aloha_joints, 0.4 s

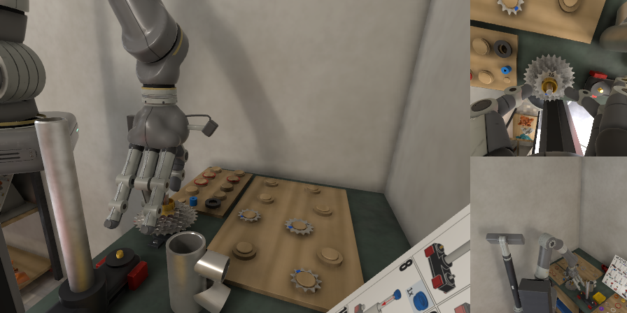R joints 28 10 -11 138 -4 36 75, 340 -217 90, 1 0 -100, -60 -80 0, 58, tips 0 -42 167, 30 121 160, 0 40 169, -30 120 161. Torso joints 723. Camera 259 -678 320, 42 85 -31, 90 -44 4
[0.486, 0.179, -0.200, 2.415, -0.077, 0.627, 1.304, 0.38, 0.000, -0.042, 0.167, 0.030, 0.121, 0.160, 0.000, 0.040, 0.169, -0.030, 0.120, 0.161, 0.723]

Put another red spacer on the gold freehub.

[0.321, 0.128, -0.187, 2.396, -0.137, 0.704, 1.716, 0.32, 0.000, -0.037, 0.159, 0.030, 0.125, 0.157, 0.000, 0.033, 0.160, -0.030, 0.125, 0.157, 0.723]
